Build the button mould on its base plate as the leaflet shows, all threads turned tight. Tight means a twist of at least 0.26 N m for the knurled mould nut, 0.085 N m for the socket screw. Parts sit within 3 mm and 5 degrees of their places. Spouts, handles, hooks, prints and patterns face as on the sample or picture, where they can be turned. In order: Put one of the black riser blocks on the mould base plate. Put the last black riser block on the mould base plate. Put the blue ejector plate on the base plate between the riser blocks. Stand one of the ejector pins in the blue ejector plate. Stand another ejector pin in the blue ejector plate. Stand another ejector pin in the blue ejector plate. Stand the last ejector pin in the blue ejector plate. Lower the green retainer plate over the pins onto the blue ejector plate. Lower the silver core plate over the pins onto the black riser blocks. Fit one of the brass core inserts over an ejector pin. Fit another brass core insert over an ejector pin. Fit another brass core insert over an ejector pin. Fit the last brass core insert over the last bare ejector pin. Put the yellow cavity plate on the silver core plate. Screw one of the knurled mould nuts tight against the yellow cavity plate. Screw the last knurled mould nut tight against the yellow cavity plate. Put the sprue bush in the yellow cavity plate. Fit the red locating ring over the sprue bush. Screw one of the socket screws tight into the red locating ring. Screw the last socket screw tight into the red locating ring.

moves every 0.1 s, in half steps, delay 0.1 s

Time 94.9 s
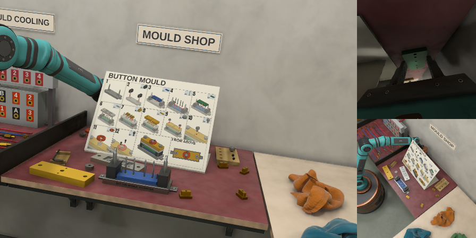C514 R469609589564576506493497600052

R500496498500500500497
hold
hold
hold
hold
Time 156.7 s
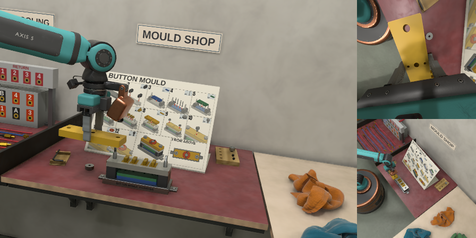C514 R454577474499600500522500597058

R646496501500490498500
R633504500500492500500
R612510501500492500500
R577518501
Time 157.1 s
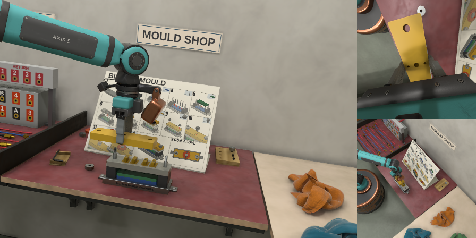C514 R476577475500600500517500599058

R545522501
R518516499
hold
hold
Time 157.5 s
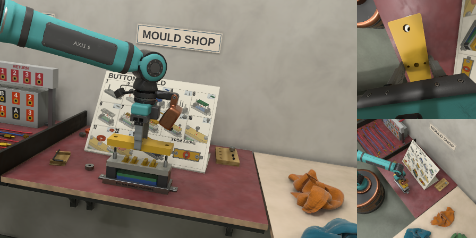C514 R486581475499600500515500599058

hold
hold
R498500500
R498506500
R498510500
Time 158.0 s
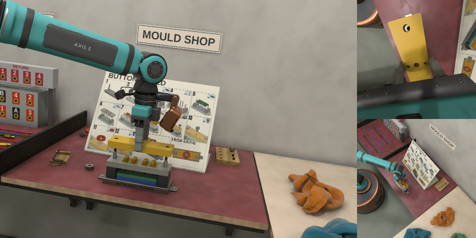C514 R487582475500600500515500599058

R498514498
R498520498
R498528498
R498534500
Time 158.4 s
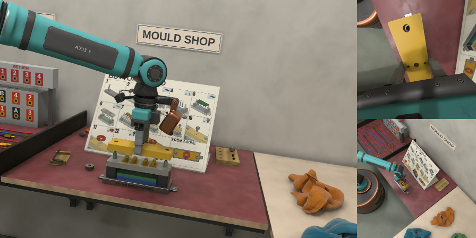C514 R487585475500600500515500599058

R498536498
R498530498
R498524500
hold
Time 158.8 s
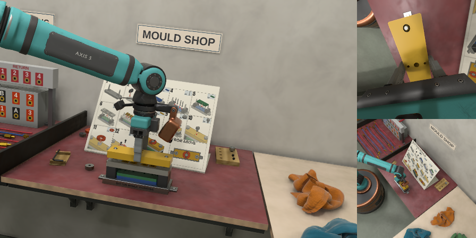C514 R487590475500600500515500599058

hold
hold
hold
R498498498500500498514
hold
